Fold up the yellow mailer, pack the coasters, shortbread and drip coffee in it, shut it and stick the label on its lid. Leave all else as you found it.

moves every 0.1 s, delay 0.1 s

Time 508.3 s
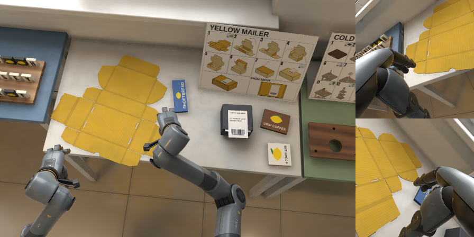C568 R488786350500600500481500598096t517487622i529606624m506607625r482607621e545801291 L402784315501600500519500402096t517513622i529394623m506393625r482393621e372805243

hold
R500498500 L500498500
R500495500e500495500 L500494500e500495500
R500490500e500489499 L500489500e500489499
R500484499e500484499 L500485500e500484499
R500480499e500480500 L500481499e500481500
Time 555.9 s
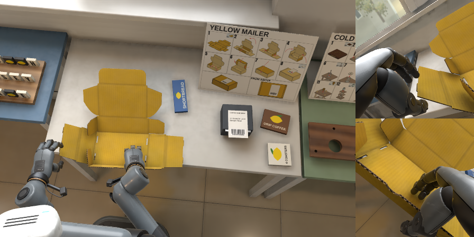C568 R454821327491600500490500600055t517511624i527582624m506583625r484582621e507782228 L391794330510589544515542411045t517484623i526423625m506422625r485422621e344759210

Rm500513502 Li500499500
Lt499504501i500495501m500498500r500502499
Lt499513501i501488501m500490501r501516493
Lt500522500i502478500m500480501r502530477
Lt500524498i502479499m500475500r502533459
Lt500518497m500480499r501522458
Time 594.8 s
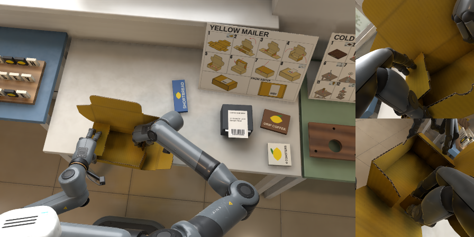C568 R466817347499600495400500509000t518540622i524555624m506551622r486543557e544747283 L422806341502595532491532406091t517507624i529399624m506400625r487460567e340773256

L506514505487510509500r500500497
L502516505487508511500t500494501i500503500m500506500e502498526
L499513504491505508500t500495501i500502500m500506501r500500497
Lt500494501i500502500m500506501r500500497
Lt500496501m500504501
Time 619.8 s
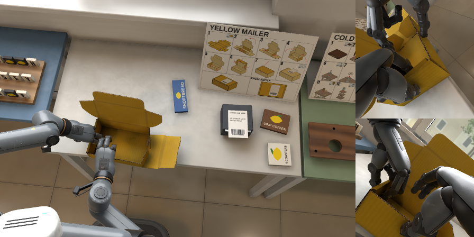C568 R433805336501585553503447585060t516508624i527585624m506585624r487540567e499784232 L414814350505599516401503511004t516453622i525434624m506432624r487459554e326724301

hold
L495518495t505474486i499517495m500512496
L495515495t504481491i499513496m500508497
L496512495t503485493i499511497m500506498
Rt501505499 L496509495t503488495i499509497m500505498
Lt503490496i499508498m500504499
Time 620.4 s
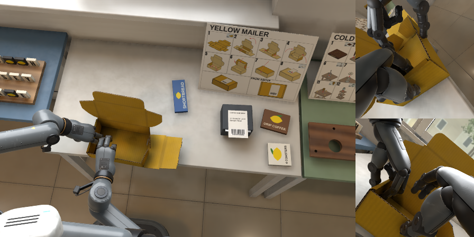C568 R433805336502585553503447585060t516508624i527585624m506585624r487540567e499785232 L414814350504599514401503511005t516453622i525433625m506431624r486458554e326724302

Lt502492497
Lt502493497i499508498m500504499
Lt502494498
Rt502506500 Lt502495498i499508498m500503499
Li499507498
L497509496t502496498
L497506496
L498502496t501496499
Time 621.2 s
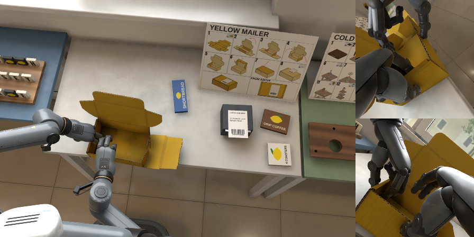C568 R433806336502585552503448585060t517508623i527585624m506585624r487540567e499784232 L414814350503599513401502511007t517454622i525431625m506429624r486458554e326724302

hold
Rt501506501 L500502497
R500500501 Lt501495498m500501499
Lt501494498
Rt500503500 Li500505499
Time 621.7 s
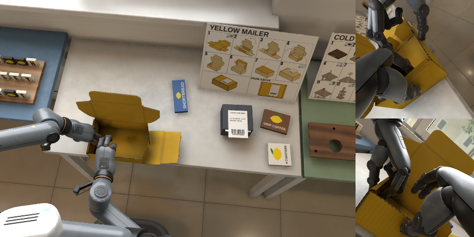C568 R433806337502585552502447585058t517511624i527585624m506585624r487540567e499785233 L413814350501599511401500511006t516455622i525433624m506432623r486457556e326724302

hold
Rt501502500
L500505499
Rt501501500 L500508499
L500510498
L500512498
Rt501500500 L499514498
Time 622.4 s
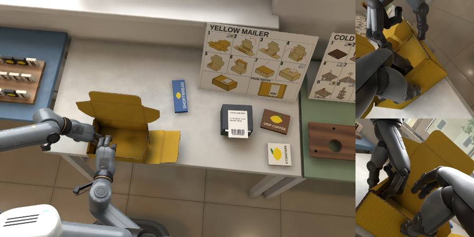C568 R433805337502585553503447585058t517510624i527585624m506585624r487540567e499784233 L413814350502599511401500511006t516455623i525434624m506432623r486457556e326724302

L499515498i500505499m500501500
hold
L498515498
Rt499499499
hold
Rt499499500
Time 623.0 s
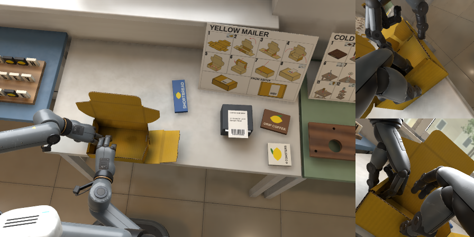C568 R433805336502585553503447585058t518510624i527585624m506585624r487540567e499784233 L414814350503599513401501511006t516457623i525435624m506433623r486457555e326724302

L498515498
L498515498
L498516498
hold
hold
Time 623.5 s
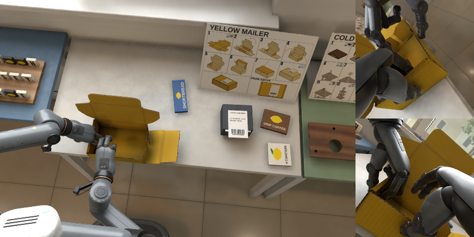C568 R433805336502585553503447585060t517509624i527585624m506585624r487540567e499784233 L414815350503599513401501511006t516457623i525435624m506433623r486457555e326725302

hold
R511498493499495500500t500497500i500503500m500503500 L497516498t502489496i500505499m500502500r500501502
R524494484498490500500t500492500i501508500m500508500 Lt504477489i499511497m500507498r500501503
R536492484497493500500t500486500i501513500m500514500 Lt506466480i499518494m500513495
R544491488496498501500t500487500i501512500m500512500 Lt506465479r500500502
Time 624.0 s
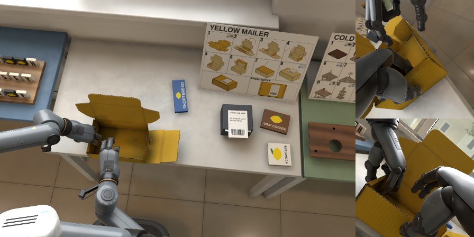C568 R440803331497586551495449586069t517504624i528590624m506590625r487540567e511781226 L414815350503599513401501512004t516456623i525435624m506435623r486458555e326725302

R547492491495500502500e537481480 Li498519493m500512495
R549493493494501504500e538478482
R551494496493503507500e535475482 Lr500500501
R552495497492504509500e533471482
R551496498492504510500e533467483
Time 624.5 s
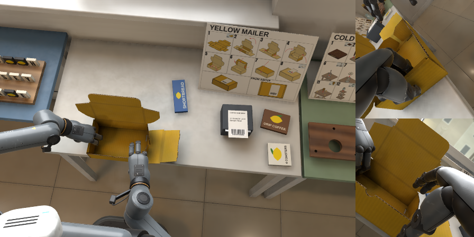C568 R464799326491590543499457590090t517493624i528600624m506600624r487540567e528771217 L414815350503599514401501511003t516455623i525436624m506435623r486457555e326725302

R550497498492504511500e532464485
R547500501491503511500e531463491
R544503505490502511500e531462500
R540507508489501512500e532461509
R537510510489501513500e530461515
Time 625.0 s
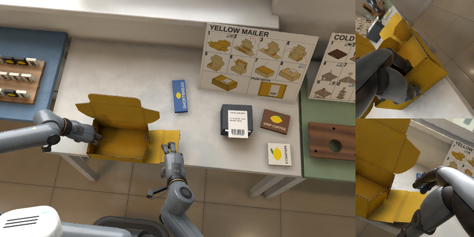C568 R490798325473592529512473596090t517493624i528600624m506600624r487540567e546751212 L414815350503599513401501512003t516455623i525436624m506435623r486457555e326725302

R533515510491501512500
R529521510493500511500
R521530508497500511500
R513536507500501510500
R505536505500501507500
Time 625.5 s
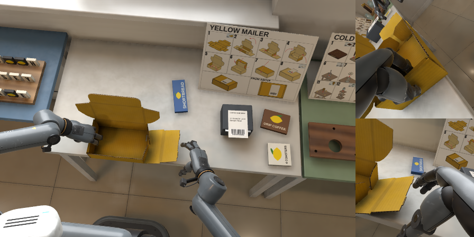C568 R506807328452586516516490598090t517493624i528600624m506600624r487540567e556737219 L414815350503599513401501512003t516455623i525436624m506436623r486457555e326725302

R497530504500500505500
R487517504500499503500
R479501504499500502500
R476489504499500501500
R476483505500500501500
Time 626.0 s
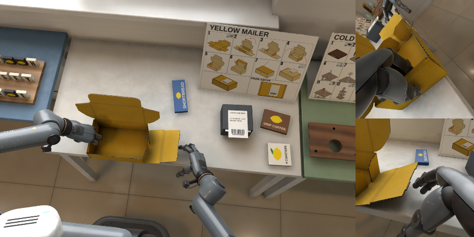C568 R502819330444581517517492598090t517493624i528600624m506600624r487540567e553747221 L414815350503599513401501512003t516455623i525436624m506435623r486457555e326725302

R475481505500500500500
R473482505499500497500
R470490506498500493500
R469498506497499490500i500500501e490521514
R469502506496501488500e486525518
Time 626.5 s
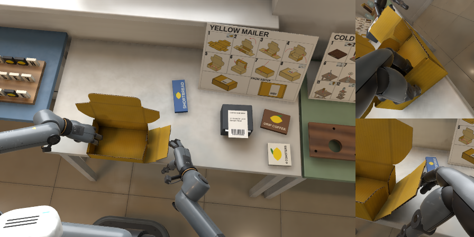C568 R488810331448584516517492598090t517493624i528600624m506600624r487540567e549753222 L414815350503599513401501512003t516455623i525436624m506436623r486457555e326725302

R471504506496505487500e480529518
R474503505495507486500e476530519
R478502504495508486500e475529522
R482501504495508486500e475525523
R486502504495509486500
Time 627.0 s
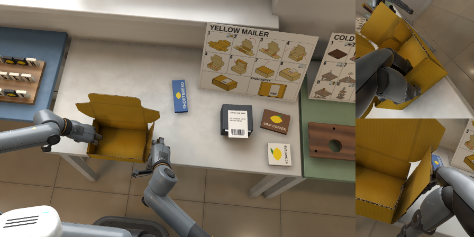C568 R474811333471595513525494597090t517493624i528600625m506600624r487540567e538768232 L414815350503599514401501512003t516455623i525436624m506436623r486457555e326725302

R488502504496510486500i500499499
R489502504496509487500
R493502503497505491500
hold
Ri500501500
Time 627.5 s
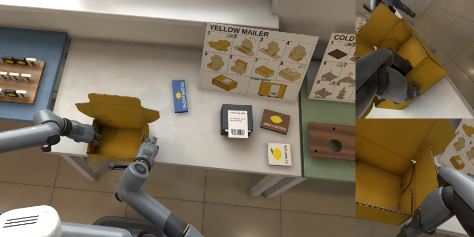C568 R468811334496599510539493592090t517493624i528599624m506600624r487540567e525778243 L414815350503599513401501512003t516455623i525436624m506435623r486457555e326725302

hold
R500501503500500499500
R502493507504498494500
R504483510508495490500
R500479508509494491500
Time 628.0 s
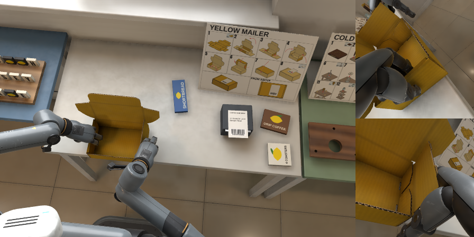C568 R469809334500599512537489592090t517493624i528600624m506600624r487540567e525778244 L414815350503599513401501511003t516455623i525436624m506435623r486457555e326725302

R494480504509494495500e508496505
R484491503509493497500e503498506
R477504504507493498500e497501506
R474512505502490500500i500500501e497501507
R476516506497487500500e500499509
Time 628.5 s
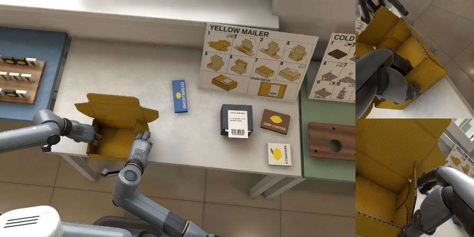C568 R464802337508595529524470592090t517493624i528600624m506600624r487540567e527777248 L413815350503599513401501511003t516455623i525436624m506436623r486457555e326725302

R482517506494488499500i500498501e500499512
R488515507491490497500
R495514506488491494500i500497500
R501514505486491493500i500499500
R507511503487489495500i500501500
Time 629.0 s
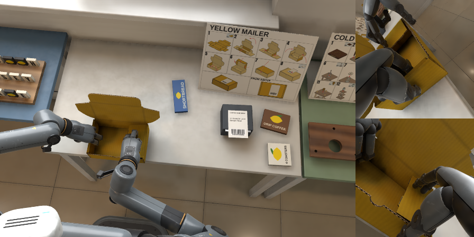C568 R456809339508598519504481598090t517493624i528599625m506601624r487540567e526776255 L414815350503599513401501511003t516455623i525436624m506436623r486457555e326725302

R511507501489487498500i500501500
R513505499491485501500
R513504498493484502500m500498501
R513504497495483502500m500497501
R512504496497483502500m500495501
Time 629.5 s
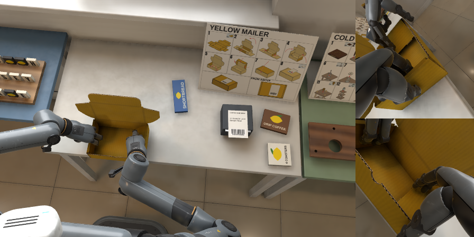C568 R461812337508600504474498596092t517493624i528599625m506603624r487540567e537768257 L414815350503599513401501511003t516455623i525436624m506436623r486457555e326725302

R512503495498483502500
R511503496498483502500m500493501
R510503497498483503500m500493501
R510502498498483502500m500492501
R509502500500483501500
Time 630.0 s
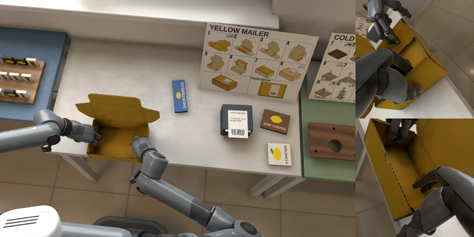C568 R466813334503600503446499584091t517493624i528599625m506603625r487540567e547759256 L414815350503599513401501512003t516455623i525436624m506436623r486457555e326725302

R507503503502483500500m500493501
R505504506503483499500m500493501
R504505508504483498500m500494500
R503505509504483498500m500495500
R503505510504483498500
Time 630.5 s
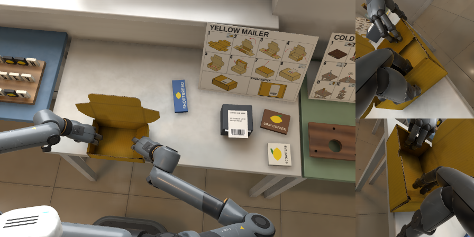C568 R469813336502600509421496561089t517493624i528599625m506598625r487540567e554748261 L414815350503599513401501512003t516455623i525436624m506436623r486457555e326725302

R502505511506484497500m500499500
R501504511508486496500
R500504511510487495500m500501500
R499505512510486495500m500501500
R499505512510486495500m500502500
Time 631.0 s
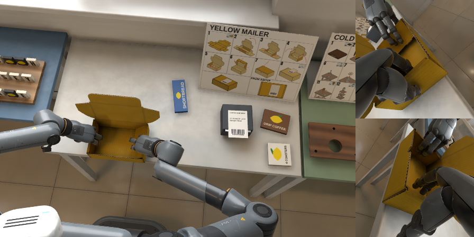C568 R469814341504597524406495534088t517493624i528599625m506597625r487540567e555742267 L414815350503599513401501512003t516455623i525436624m506436623r486457555e326725302

R499504511509488496500
R499503507506492497500m500502500
hold
R500502503i500499500
Rm500501500
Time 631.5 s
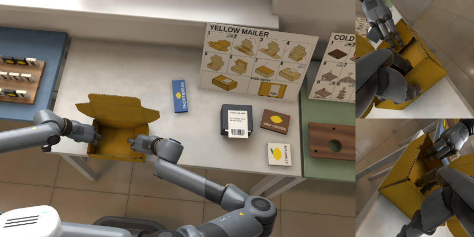C568 R469815345504593538401498516090t517493624i528600625m506599625r487540567e554741271 L414815350503599513401501511003t516455623i525436624m506436623r486457555e326725302

Rt501505500i500501500m500492500
Rt502515501m500484500
Rt504529502m500488502
Rt505535500i500498500m500494500
Rt504531498i499492501m500486499
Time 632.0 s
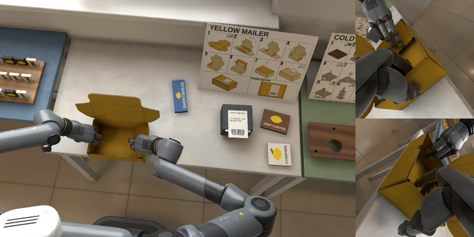C568 R469815345504593538401497516066t519513626i529601625m506590626r487540567e554741271 L414815350503599513401501511003t516455623i525436624m506436623r486457555e326725302

Rt503523497i498483503m500487500
Ri498483502
Rt501506499i498483501
Rt502509497i498483499
Rt502511496i498483499m500494500
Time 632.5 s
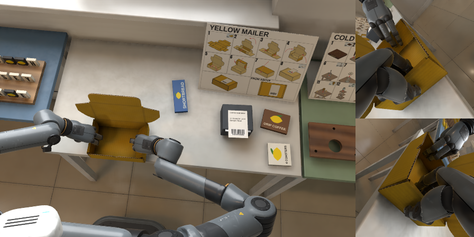C568 R469815345504593537401498516026t523538624i527582627m506580626r487540567e554741271 L414815350503599513401501511003t516455623i525436624m506436623r486457555e326725302

Rt502512495i498483498m500494499
Rt502512495i499483497m500495499
Rt502513494m500495499
Rt502515494m500493499
hold
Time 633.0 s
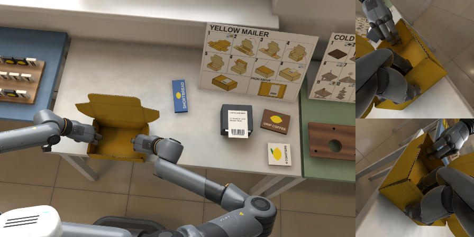C568 R469815345504593537401498516018t523540623i526574627m506574626r487540567e554741271 L414815350503599513401501511003t516455623i525436624m506436623r486457555e326725302

R499501501
Rt500503500
R499501501t500505499
Rt501509498
Rt502515496m500495499
Rt503520493m500493498
R501502502500499502500t496513495i499484496m500491497r500500499
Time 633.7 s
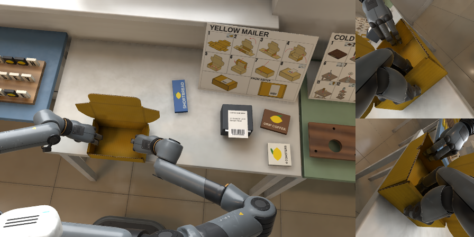C568 R468815345504593537401498516017t522538624i526571627m506571626r487540567e554741271 L414815350503599513401501511003t516455623i525436624m506436623r486457555e326725302

R503503502500497506500t498526488i498477493m500484494r500500497
R504503503501496509500t501536479i498470490m500478491
R505503504501496510500m500479491r500500497
R505502504501497507500r500500497
Ri498475490r500500497
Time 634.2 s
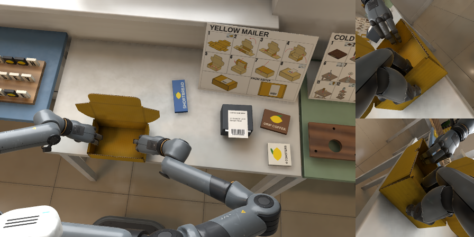C568 R470816345490592539402485511003t520544622i525563625m506565624r487540563e556736272 L414815350503599513401501511003t516455622i525436624m506436623r486457555e326725302

Rt504530483i498480492r500500497
Rr500500497
hold
Rr500501498
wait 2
R499500503494501498500t504525487i499483494m500487495r500501498
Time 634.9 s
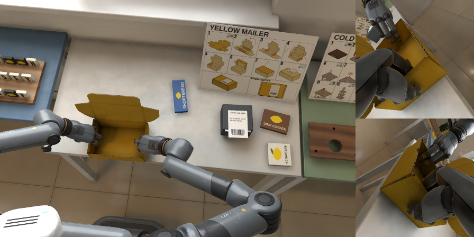C568 R470816345489591539402484510003t520544622i525563625m506565624r487541558e556733273 L414815350503599513401501511003t516455622i525436624m506436623r486457555e326725302

R498500504489501496500t503518491i499487495m500491496e495485521
R498500504487501495500t503514494i499489496m500493497r500501499e493484524
R497499504486501494500t502511495i499491497m500495498e492489521
R497499503485501494500t502510496i499492497m500496499r500501500e491492520
R498500503486501495500t502509497i499494498m500498500
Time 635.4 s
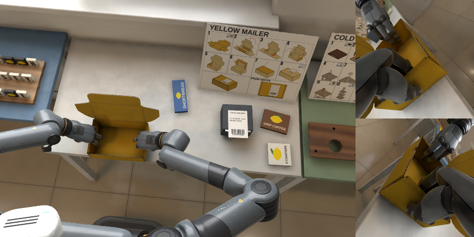C568 R469815346496597523401493513005t520542622i525562625m506564623r486542556e553728282 L414815350503599513401501511003t516455622i525436624m506436623r486457555e326725302

R498501503491501497500t502509497
Rt502508497i500495499m500499500
Rt502509497i500496499
hold
Rm499500500
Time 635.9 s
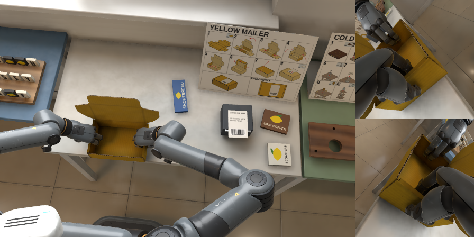C568 R469815346501599511401499515006t521540623i525562625m506564624r486543556e551726287 L414815350503599513401501511003t516455622i525436624m506436623r486457555e326725302

hold
R499501503t502508497 L497515499
R498501511 L496515507
R497501519499499500500i500497499 L495514517497499502500
R497502524t501509497i500496499 L494513524497498501500
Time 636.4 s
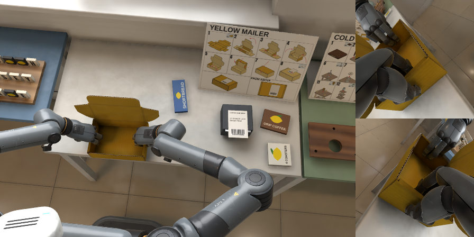C568 R469815348501599511401499514007t521540623i525562625m506564624r486543556e550727288 L414815351503599513401501511003t516455622i525435624m506436623r486457555e327725302

R497502526499499500500t501508497i500497499m500499499 L494512526497498501500
R497502524 L494512526498498501500
R498502523500499500500t501509497m500498499 L494511525498498501500
R498502523 L494510525498498501500
R498502524500499500500i500496499 L494509526498497501500
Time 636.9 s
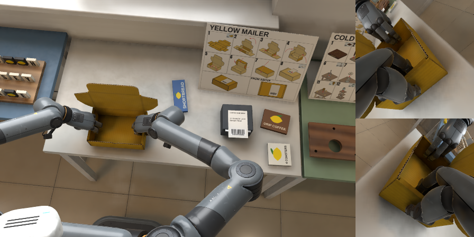C568 R467815360500599511401499512006t521541623i525562625m506564623r486543556e545729294 L412815364503599514400501509003t516455622i525436624m506435623r486457556e330728306

R498502524 L494509526
R498502523499499500500e486502513 L494508525499498501500e512504510
R498502523 L494507524499498501500
R499502523500499499500 L494507523499498501500
R499502522 L495506515
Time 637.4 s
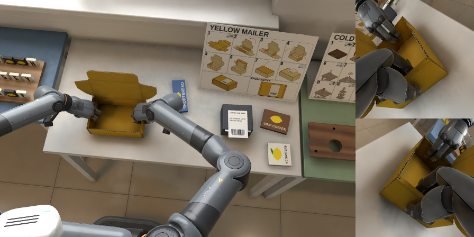C568 R466815372500599511401499510006t521541623i525563625m506564623r486543556e537731301 L411814376502599514400501507003t516455622i525436624m506435623r486457556e335729310

R499502520500499500500
R499502513
L498506501
hold
hold
L500501501500500500500
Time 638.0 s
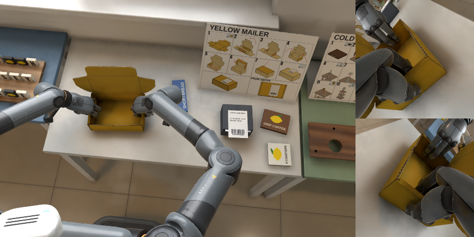C568 R466815378500599512400499508006t521541623i525562625m506564623r486543556e531734304 L410814379502599514400501505003t516455622i525435624m506435623r486457556e337730311

hold
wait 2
R500501501t501507497i500497499 L499503499t506469483i499518494m500511495
Rt500503499i500499500m500499500 L498505499499500501500t502485494i499508498m500505498
R499500500t500499500i500501500m500501500 L497505498t500501500i500499500m500500501
R499499500500500500500i500501500 Lt500501500m500499500
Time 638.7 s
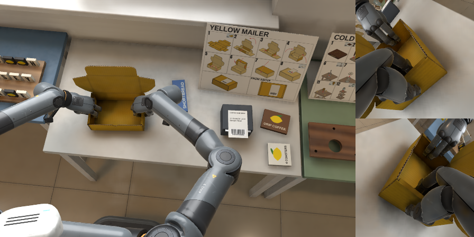C568 R465815379500599511400499508007t521540623i525563625m506564623r486543556e531734304 L410814379502599514400501505004t516455623i525434625m506434623r486457556e337730311

R500494500t500498500i500502500m500502500 Lt500502500i500499500m500499500
R500487499t500498500i500502500m500503500 L498504498t500502500i500498500m500498500
R501479499t500496500i500504500m500504500 Lt500503500i500497500m500496500
R502475498500501500500t498486500i501509499m500511500r500498504 L498503498t501518500i501490500m500489501r500503503
R504477496500504500500t497482500i501513499m500516500r500497506 L499499498t501524500m500489501r500502507
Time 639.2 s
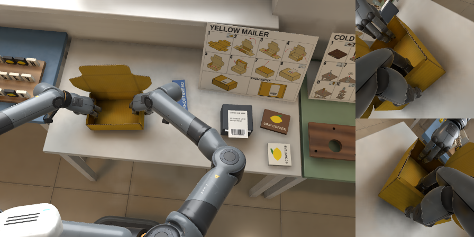C568 R465808378500599512400499508016t521536623i525568625m506570624r486543556e534731304 L410815378501599514400501505012t516459623i526431625m506431623r486458556e336730311

R505481495501508501500i501512499m500516500r500498507 L499495498t501518500i501494500m500493501
R505487494502513502500t498491500m500507500r500499506e518486488 L499487499t500509500i500501500m500499500r500500511
R506493493502516503500i500498500m500498500r500500505e518488486 L499480499i500503500m500502500r500500507
R506495492503517503500i500495500m500493500e517490485 L498476498i500504500m500503500r500500503
R506496491503517503500t499499500m500493500 L496475497500499500500m500504500
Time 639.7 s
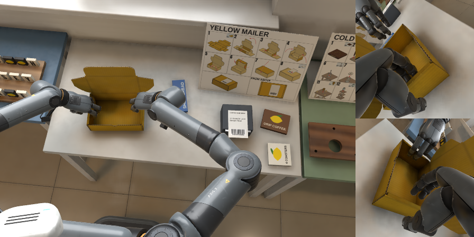C568 R469800376500599515405496530045t518519623i526579624m506583624r487540566e542724298 L409808377501599514400500505039t517480623i526425625m506423624r487460568e334727310

R505495491503517504500m500494500 L493477496497493500500
R505495492503518504500 L491481495495487499500
R505495492503518504500 L489485495494484499500
R505496493503517503500 L487488494494484499500
R506496494503517503500 L487490492494484500500
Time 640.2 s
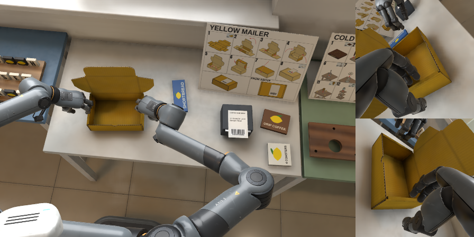C568 R472797371500598521420488559041t517518623i526576624m506576624r487540567e550726287 L404798375500600507401501485037t517480623i526427625m506426624r487460567e328719306

R506495494503518503500 L487492490494484500500e489485488
R506495493503518503500 L488493488496483500500e488482486
R506495493503518503500e502519482 L489494485498483500500
R507496493503518502500 L489497482499483500500
R506495493503518502500 L490499481500483499500
